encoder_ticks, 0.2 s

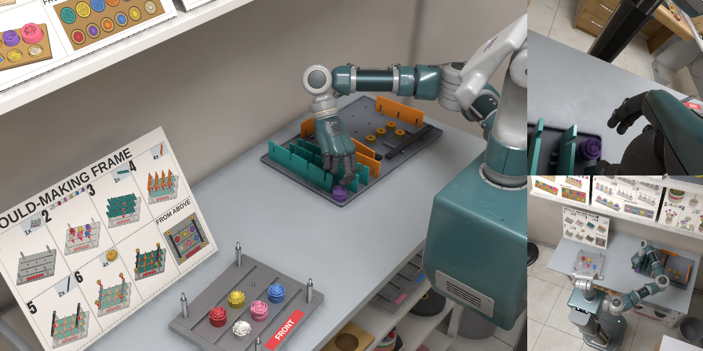R joints 81 44 -84 83 117 -105 -113, 481 -180 81, 0 0 -100, -91 41 0, 42, tips 15 18 124, 23 75 125, 6 75 125, -10 40 66, -21 39 60. Torso joints 672. Base. Camera -220 868 1034, 53 -59 -61, -75 -66 -1
2971,2551,1094,2988,3379,849,759,42,15,18,124,23,75,125,6,75,125,-10,40,66,-21,39,60,672,0,0,2048

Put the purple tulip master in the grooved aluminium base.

2964,2555,1094,2986,3383,868,809,42,15,19,124,23,75,125,6,75,125,-10,40,66,-22,39,59,672,0,0,2048
